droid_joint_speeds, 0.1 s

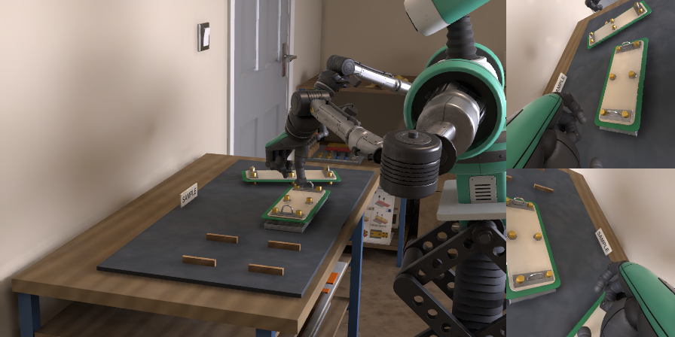R joints 38 68 -22 129 78 -72 4, 435 -199 145, 0 0 -100, 73 68 0, 32, tips 16 14 108, 16 79 109, 6 44 74, -10 40 66, -22 39 59. L joints 38 81 -26 138 85 -61 2, 381 178 139, 1 0 -100, -64 77 -1, 31, tips 15 -15 108, 16 -79 109, 6 -44 74, -10 -41 67, -21 -39 60. Torso joints 230. Base. Camera -3 1742 600, 28 -92 -26, -96 -29 1

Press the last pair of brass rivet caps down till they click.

[0.01, -0.01, -0.01, 0.00, -0.01, -0.01, 0.00, 0.66, 0.000, 0.000, 0.000, 0.000, 0.000, 0.000, 0.000, 0.000, 0.000, 0.000, 0.000, 0.000, 0.000, 0.000, 0.000, -0.09, 0.38, 0.06, -0.05, 0.36, 0.27, -0.27, 0.67, 0.000, 0.000, 0.000, 0.000, 0.000, 0.000, 0.000, 0.000, 0.000, 0.000, 0.000, 0.000, 0.000, 0.000, 0.000, 0.000, 0.000, 0.000, 0.00]
